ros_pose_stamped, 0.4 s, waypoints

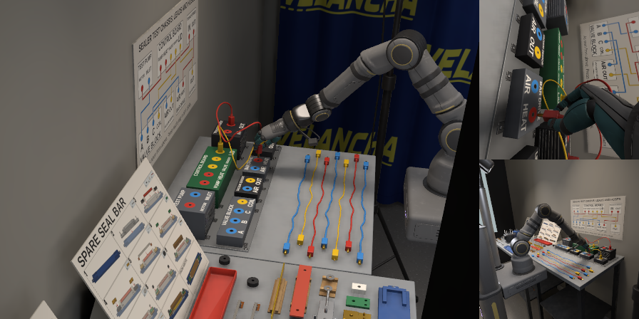R 606 -107 80, 47 -38 -80, 76 63 15, 4, tips 12 27 105, 14 50 105, 5 38 52. Base. Camera 341 1757 969, 15 -88 -44, -98 -19 3
pose: {position: {x: 0.6058, y: -0.1074, z: 0.0799}, orientation: {x: 0.427, y: 0.847, z: -0.066, w: 0.311}}
gripper: {position: 0.0040}
thumb: {thumb_x: 0.0117, thumb_y: 0.0274, thumb_z: 0.1045}
index: {index_x: 0.0141, index_y: 0.0497, index_z: 0.1054}
middle: {middle_x: 0.0054, middle_y: 0.0382, middle_z: 0.0524}
base: {forward: 0.0000, left: 0.0000, turn_left: 0.000}

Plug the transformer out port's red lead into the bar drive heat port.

pose: {position: {x: 0.6058, y: -0.1072, z: 0.0726}, orientation: {x: 0.424, y: 0.851, z: -0.078, w: 0.300}}
gripper: {position: 0.0000}
thumb: {thumb_x: 0.0136, thumb_y: 0.0384, thumb_z: 0.1012}
index: {index_x: 0.0154, index_y: 0.0387, index_z: 0.1014}
middle: {middle_x: 0.0053, middle_y: 0.0382, middle_z: 0.0524}
base: {forward: 0.0002, left: -0.0002, turn_left: 0.000}
